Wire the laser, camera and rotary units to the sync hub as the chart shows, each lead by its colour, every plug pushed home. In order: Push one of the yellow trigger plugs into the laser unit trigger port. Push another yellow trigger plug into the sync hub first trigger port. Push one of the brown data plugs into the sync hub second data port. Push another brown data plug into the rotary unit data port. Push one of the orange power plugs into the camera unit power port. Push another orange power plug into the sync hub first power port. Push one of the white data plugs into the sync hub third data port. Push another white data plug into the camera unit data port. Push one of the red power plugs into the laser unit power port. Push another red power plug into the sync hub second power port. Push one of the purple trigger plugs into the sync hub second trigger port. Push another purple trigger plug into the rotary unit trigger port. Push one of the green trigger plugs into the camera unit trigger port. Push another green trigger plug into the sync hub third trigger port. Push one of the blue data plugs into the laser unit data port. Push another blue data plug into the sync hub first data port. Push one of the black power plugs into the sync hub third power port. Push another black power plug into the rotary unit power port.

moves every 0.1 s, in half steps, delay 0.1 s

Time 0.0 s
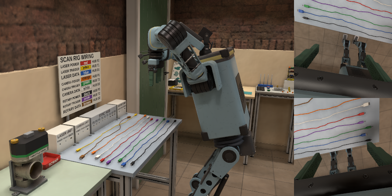C514 R513589714499600501535500593110e561545774 L513572627500600501536499593110e528507552

hold
B505499500
B518497502
B533495503
B542494504
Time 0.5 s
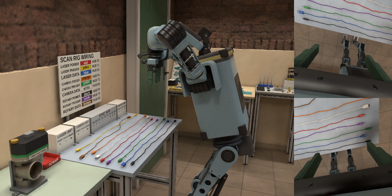C514 R510588715499600501535500594110e558545775 L511571629499600501536499593110e526507553

B540494503
B526496502
hold
hold
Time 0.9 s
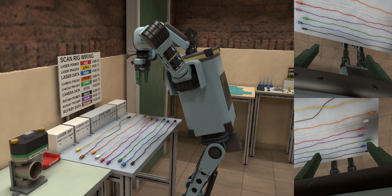C514 R494590723500600500535500594110e543545783 L495572637501600500535499594110e513507560

hold
hold
hold
hold
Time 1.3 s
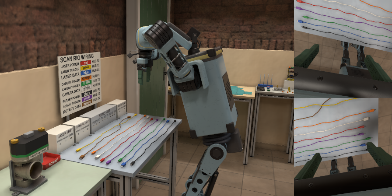C514 R497589721499600501534500594110e543545782 L498572635500600501535499594110e513507560

hold
hold
hold
hold
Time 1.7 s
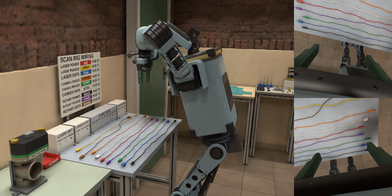C514 R497589721499600501534500594110e543545782 L498571635500600501535499594110e513507560

R498506500e492522500 L498506501
R500522500499500498500e479570503 L498520501499500498500e487520501
R500540500e466610504 L498536501e482542499
R500542502e463618501 L498540500e484552496
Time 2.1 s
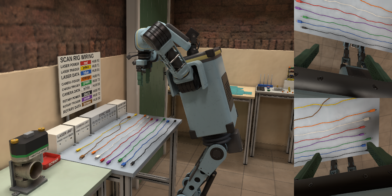C514 R497592722500600500534500594110e541551783 L497575636501600500535500594110e512509560

R500522500e468592494 L502524499e496542493
R502502499501500502500e480556491 L507506498501500502500
R502496499e491526494 L504498499501500502500
Re497506495
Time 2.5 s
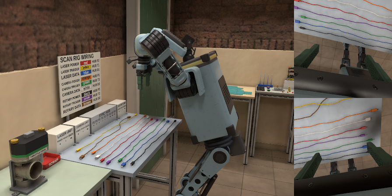C514 R497596722499600500535500594110e535572782 L498579635500600501535499594110e510517559

hold
hold
R497506503501502502460 L500500500500500500460
R492514508505508505460e506490508 L500500500500500500460
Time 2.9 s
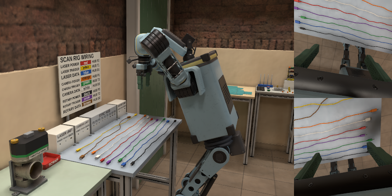C514 R496596722499600500535500594110e535573782 L497579635500600501535499594110e510517559

R483526516506516508460e513482514 L500500500500500500460
R477536527510522509460e515482514 L500500500500500500460
R471544534512526511460e520478518 L500498500500500500460
R468550535511528513460e519476515 L500500500500500500460
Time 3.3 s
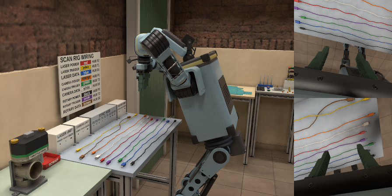C514 R492603726494600507547497588058e537570784 L497579635500600501535499594058e510517559

R468550537513530516471e509490506 L500502500500500500471
R468550537513530516500e505510505 L500502500
R468552535513532516500
R468550537515532516500
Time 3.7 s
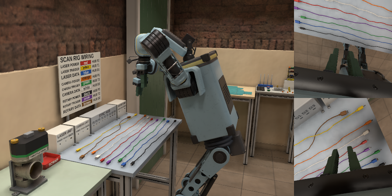C514 R485613734486597518566496575022e539568786 L497579635500600501535499594022e510517559

R468552537513530516500
R468550535513530516500
R473546532513528514500
R476538529512524511500
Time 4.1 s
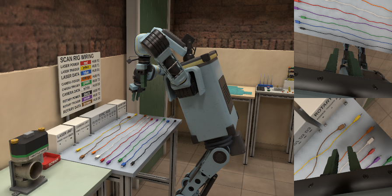C514 R478624742481593531582498558022e538573785 L497579635500600501535499594022e510517559

R482526520508516508500
R490518514505510505500
R497508505
R498502501500502502500
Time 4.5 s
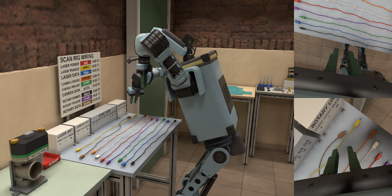C514 R475630746480590538588499548022e537576784 L497579635500600501535499594022e510517559

hold
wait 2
L498500500
L495500497501498502500
L488498491501494502500
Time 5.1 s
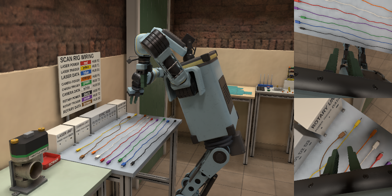C514 R475630746479590537588500548022e537576784 L497579635500600501535499594022e510517559

L483496487501492502500
L475494483503490505500e515506483
L469494478504486507500e520506478
L466494473504484507500e519512474
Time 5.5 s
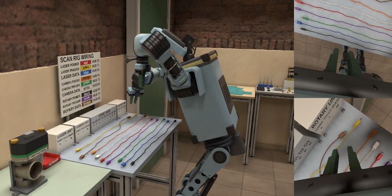C514 R475630746479590537588500548022e537576784 L493578633497600502530499595022e512518556

L461494467506482508500e518516469
L456496462506480510500e521520466
L454494455506478510500e521522464
L453498451506476510500e521528464
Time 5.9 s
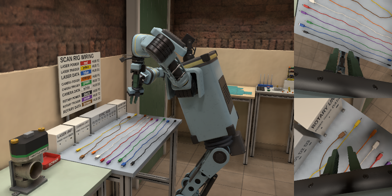C514 R475629746479590537588500548022e537576784 L485577626491599506517496598022e516522550

L452500446508476510500e524532463
L451504442508474508500e522538460
L452508438508474508500e520540462
L450514436508474508500e518546461
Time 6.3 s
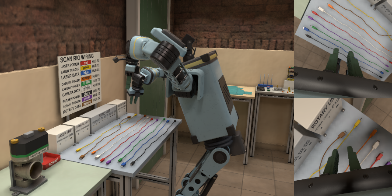C514 R475630746479590537588500548022e537576784 L475577615483598509499490600022e521529542

L452520436509474506500e515550465
L454528437509474504500e512554468
L458534440507474504500e507558471
L458540444506476501500e503560474
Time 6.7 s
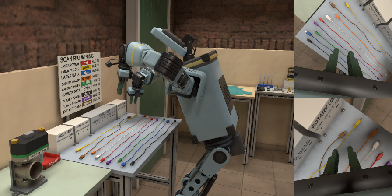C514 R475630746479590537588500548022e537576784 L464581601477596513481483597022e524540534

L459548450506478501500e497562479
L461554457506480501500e491564485
L463558466504482499500e486566488
L465562477502486499500e481566493
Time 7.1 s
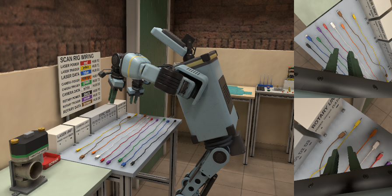C514 R475629746479590537588500548022e537576784 L456591590474596514465477591022e523554529

L464564487500488498500e476564498
L466564496499490498500e470558505
L466562504498492500500e466552510
L466560512496496499500e464550512
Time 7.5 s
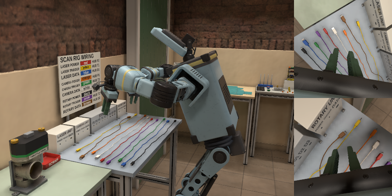C514 R475630746479590537588500548022e537576784 L448605586474596513457477587022e518567529

L468556519494498500500e461544517
L469550525493500502500e459536523
L470552528491500502500e459534525
L470540529489502503500e461524525
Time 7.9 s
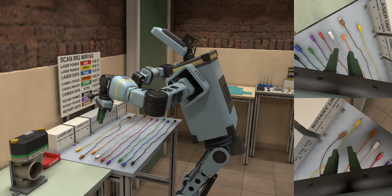C514 R475630746480591537588500548022e537576784 L441617590474596509455480587022e510577533

L471536532489504503500e457518530
L473532532489504503500e462514528
L474526530488504505500e461510531
L474518530486504507500e464504530
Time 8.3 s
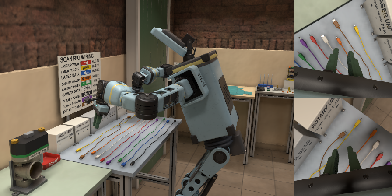C514 R475630746480590537588500548022e537576784 L434625597473596502457486589022e501582539

L476514529486504507500e466502529
L479512526488506507500e470502528
L480508522488506507500e476498523
L481504518490504508500e478492521
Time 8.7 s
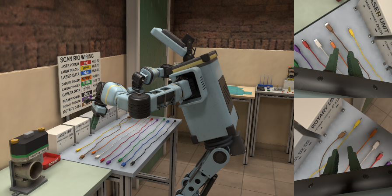C514 R475630746480590537588500548022e537576784 L429629603468594493461493592022e493582545

L483504516490504508500e481494520
L486502515492502506500e483496516
L489500512493502504500e486496515
L490498508495502505500e491496510
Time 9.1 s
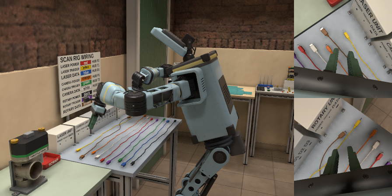C514 R475630746479590537588500548022e537576784 L426630607463592487463498593022e489581550

L494498507497502503500e494496507
hold
hold
L498498500
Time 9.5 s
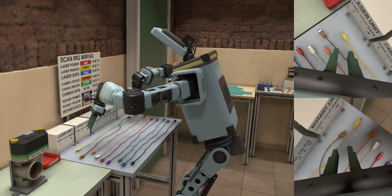C514 R475630746480590537588500548022e537576784 L424630608461591485464500593022e487581551

hold
L500500500
R500502500 L500502500
R501510502500506500500 L500510500500494500500
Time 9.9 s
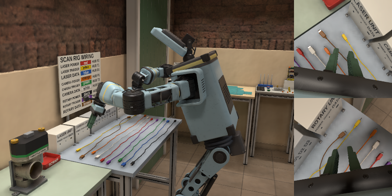C514 R475630746479590537588500548022e537576784 L424629608461591485464500593022e487580551

R502518509500516500500 L496520499498486500500
R503522519500528500500 L490524498498476501500
R502522532500534500500 L484522498500468502500
R504522540500538500500 L480522497500464500500
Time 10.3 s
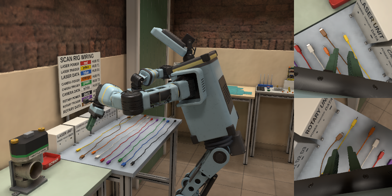C514 R475633749485590540594500534022e536578783 L423633608463590480452500588022e486582554

R505522547500540500500 L476522498500462500500
R504522549500538498500 L475522500500462500500
R504520549502538500500 L475522500500464500500
R504518549502540500500 L475522500500464502500
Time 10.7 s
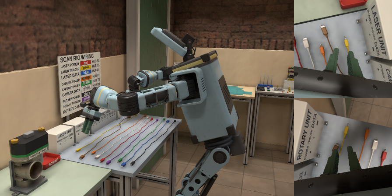C514 R476638758498591542600500506022e537581784 L417638607470591470430500571022e481585561

R505520547500540500500 L476522498500464502500
R503522546500538500500 L476522498500464502500
R503522544500536500500 L477522500500466500500
R504522534500532500500 L484522500500472500500
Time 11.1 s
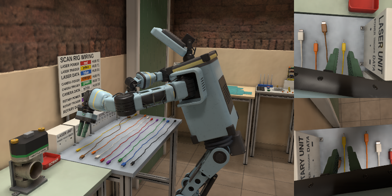C514 R477642769510591541597500477022e538584784 L412643607479591463413500550022e477588570

R504520524502524500500 L488520499500478502500
R501512511502512500500 L494512499500488502500
hold
hold
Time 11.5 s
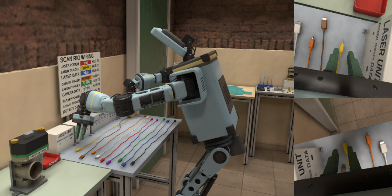C514 R477646773516590540593500463022e538586784 L410647607484591461407500537022e474590575

hold
R502508500 L499506498
R503516503 L499516496
R507532506 L498534491500498500500
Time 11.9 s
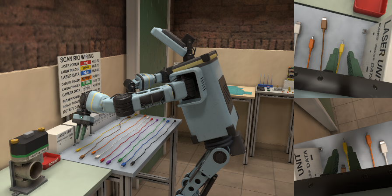C514 R477647773516590540593500463022e538586784 L410647607484591461407500538022e474590575

R506544508500502500500 L497546489
R506552508 L497552489502498500500
R505546505 L496546491
R503534505 L500536494
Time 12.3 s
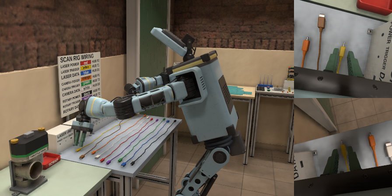C514 R479656774516590540593500462022e539590784 L409657604484591461407499536022e475593576

R501522502 L499522496
R502512500 L499512498
L500504500
hold
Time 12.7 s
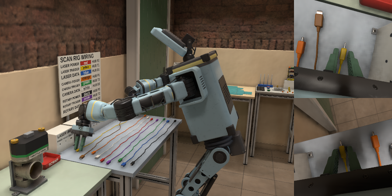C514 R479660775516590540593500462022e539593783 L409662603484591461407499536022e476596576

R500500500500500500478 L500498500500500500478
hold
hold
hold
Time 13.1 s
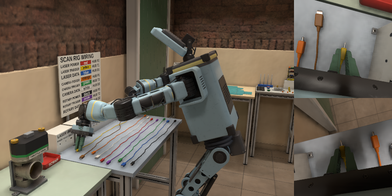C514 R479660775516590540593500462012e539593783 L409661604484591461407499536012e476596576

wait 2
R497484497500492500500 L500484500500506500500
R492466490500484500500 L498466501500514500500
R485448478500476502500 L496450501500526500500
R477442461498466500500 L494444500500534498500
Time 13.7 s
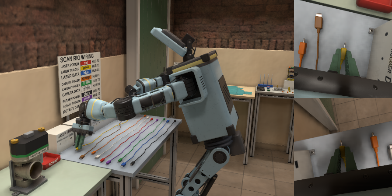C514 R478657774514590541595500468012e539591784 L409658604482591462409499541012e476594574

R466440446498462500500 L491440502500538498500
R460446436500460500500 L491446502500538500500
R458460430500460500500 L491458502500538500500
R457474425500460500500 L491470502500538500500
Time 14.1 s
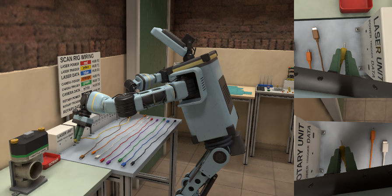C514 R472645763502591542600500494012e535585781 L407646604473591468423499564012e477588568

R458488423500462500500 L491484504500538500500
R456496423500462500500 L491494502500538500500
R456500423500460500500 L493498502500538500500
R456502423500460500500 L493500502500538500500
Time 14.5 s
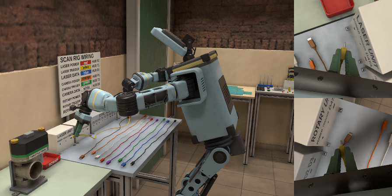C514 R463641747490591541597500523012e528583773 L405641605465591477444499583012e480586563

R456500421500460502500 L493502504500540500500
R456500421500460502500 L493502502500540500500
R456500421500460500500 L493500502500538498500
R456500421498462500500 L491500502500538500500
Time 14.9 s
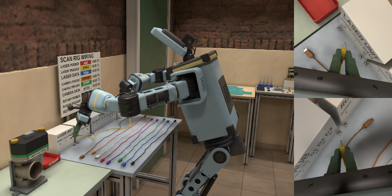C514 R453641730478590537586500551012e521583763 L404641605459591488471499596012e482585559

R458500421498462500500 L493500504500538500500
R458500421500460502500 L495500505500538500500
R458500421500460502500 L493500504500538500500
R458502423500460502500 L495504503500538500500
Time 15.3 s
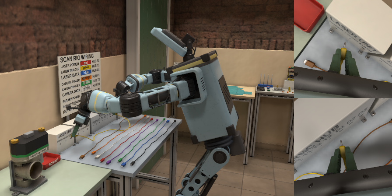C514 R444641713469591529568500574012e516582751 L402641606458591500499500600012e484585556

R464514431500460500500 L495516503500540500500e506496491
R474526448500464500500 L497532503500538500500
R485538469500472500500 L499540504502528500500
R493540488500482502500 L501540502500518500500
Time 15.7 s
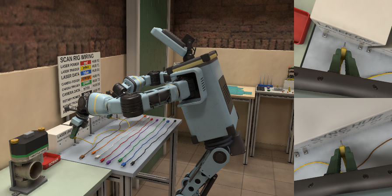C514 R437644698462591519544499590012e513584740 L401645607459590512528500596012e485585555

R499524498498492501500 L500524500500508500500
L500508500
R500500500500500500500
hold
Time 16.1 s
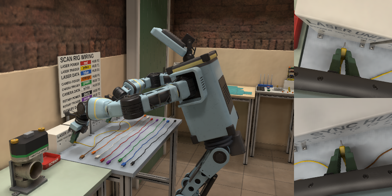C514 R436650697460590515536500593012e514587740 L401650607460590516536499593012e485587555

hold
R495498503 L493500496
R491498504 L487500495
R489498503 L486498498500500498500
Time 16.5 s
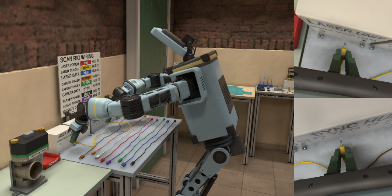C514 R436650697460590515536500593012e514587740 L401650607460590516535500594012e485587555

R489500503 L487498503
R491500504 L490500506
R491500504 L491500504
R489500503 L491498504
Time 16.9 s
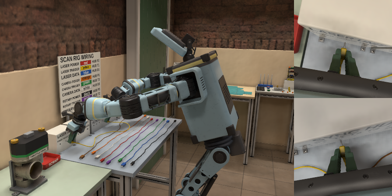C514 R433649697460591515536500593012e513587738 L398650607461591516535499594012e484587557

R488500505500498500500 L486498505
R482500508 L482500506
R475502510 L477502509500500502500
R472502512 L473502510
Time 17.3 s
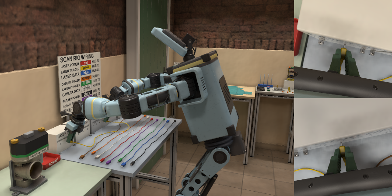C514 R431649698461591515535500594012e513587736 L396650608461591516535499594012e482588560

R472502512 L472502512
R475502510 L473502510
R479502509
hold
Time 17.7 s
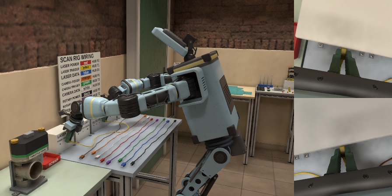C514 R429649699462591515535500593012e513587733 L394650608462591515535499594012e480588563

hold
R493502504 L493502502
R502502499 L502502499
R504502499 L504502499
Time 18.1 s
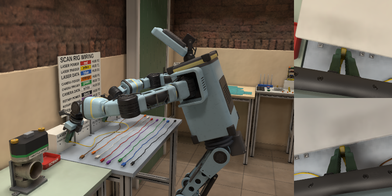C514 R429649699461591515535500594012e513587734 L394650608461591515536499593012e481588562

hold
hold
R504500501500500498510 L502500500500500498510
hold
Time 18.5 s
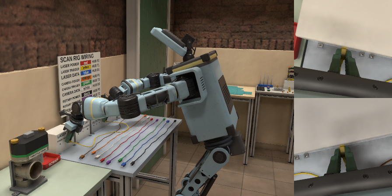C514 R429649699460590515535500594012e513587736 L394650608460590516535499594012e482588560

R504500499 L504500499
R500500500500502500500
R500498500 L500498498
R501484502500506500500 L499484498500494500500
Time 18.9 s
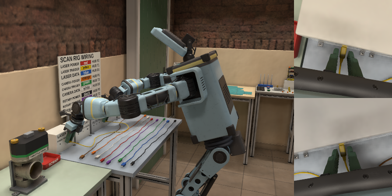C514 R430649699460591515536500593022e513587736 L395650608461591516535499594022e482588560

R502468507500514502500 L500468498500488500500
R508460517500524502500 L505458495500478502500
R516466527500532500504 L509462488498470500504
R519478538500536502500 L512476485500466500500
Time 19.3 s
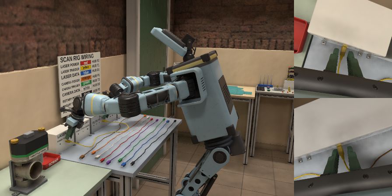C514 R431643701462590520548500588022e513584737 L396643607459590511524499597022e482586559

R524494543500538502500 L515492483500466500500
R526502546500538502500 L517502482500466500500
R526500546500536502500 L517500484500466500500
R527500546500536500500 L519500482500466500500
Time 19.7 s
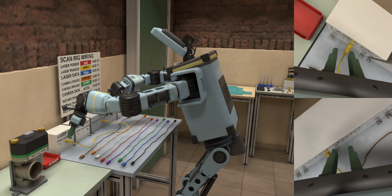C514 R436641710467590529570502571026e513582742 L399641603458591500498499600026e483584557

R528500544500538500500 L519500482500466500500
R526500544500538502500 L519500482500466500500
R526500544500536502500 L517500484498466500500
R526500546500536502500 L518500484498466500500
